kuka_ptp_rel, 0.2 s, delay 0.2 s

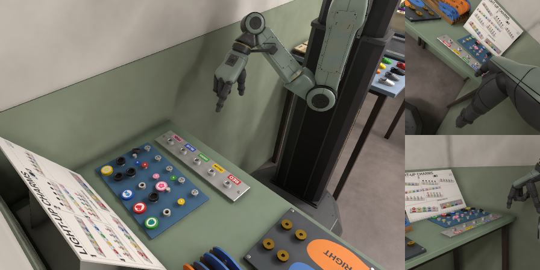R joints 71 -9 142 39 -114 -49, 283 -219 930, 0 0 -100, 100 0 0, 83, tips 19 -13 147, 19 125 148, 8 53 90, -13 49 81. Torso joints 649. Camera 1038 282 1535, -58 -48 -65, -65 76 1

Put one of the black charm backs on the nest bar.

PTP_REL {A1 -4.21, A2 -0.19, A3 -0.30, A4 -2.97, A5 3.14, A6 3.75}
GRIP(65.1)
SET_thumb({thumb_x 0.0, thumb_y 7.0, thumb_z 0.3})
SET_index({index_x 0.0, index_y -6.7, index_z -0.3})
